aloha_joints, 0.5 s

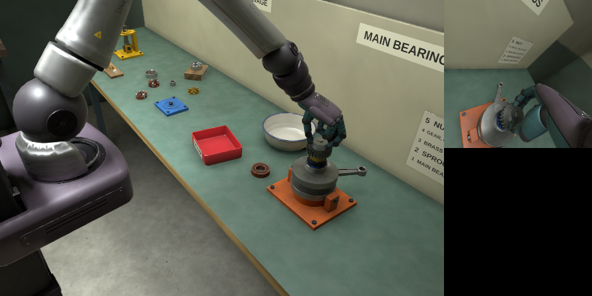R joints 3 42 -16 96 -44 22 84, 590 -203 190, 0 0 -100, 53 -85 0, 28, tips 13 25 124, 25 67 125, 7 70 125, -10 43 56, -22 42 51. Torso joints 812. Base. Camera -71 -602 692, 53 62 -58, 75 -66 -1
[0.044, 0.726, -0.278, 1.680, -0.769, 0.376, 1.470, 0.29, 0.013, 0.025, 0.124, 0.025, 0.067, 0.125, 0.007, 0.070, 0.125, -0.010, 0.043, 0.056, -0.022, 0.042, 0.051, 0.812, 0.000, 0.000, 0.000]

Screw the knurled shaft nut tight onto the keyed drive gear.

[0.011, 0.743, -0.298, 1.653, -0.726, 0.464, 1.538, 0.14, 0.025, 0.057, 0.111, 0.022, 0.051, 0.120, 0.006, 0.049, 0.116, -0.011, 0.043, 0.056, -0.022, 0.042, 0.051, 0.812, 0.000, 0.000, 0.000]
